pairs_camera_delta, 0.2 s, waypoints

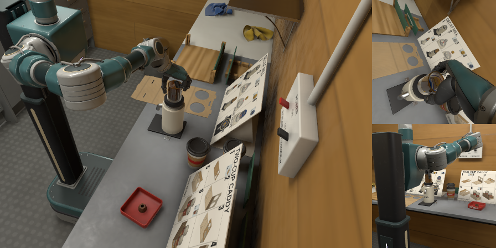R -45 -140 1077, -9 69 72, 92 -22 33, 67, tips 15 6 124, 24 88 126, 7 88 126, -10 40 66, -22 39 60. Base. Camera 912, 8 -69 -72

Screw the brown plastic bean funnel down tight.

position x=-1 y=+0 z=+0 rotation rx=+0.0 ry=+0.0 rz=+0.1 grip=-1 thumb thumb_x=+0 thumb_y=+0 thumb_z=+0 index index_x=+0 index_y=+0 index_z=+0 middle middle_x=+0 middle_y=+0 middle_z=+0 ring ring_x=+0 ring_y=+0 ring_z=+0 little little_x=+0 little_y=+0 little_z=+0 | base forward=+0 left=+0 turn_left=+0.0
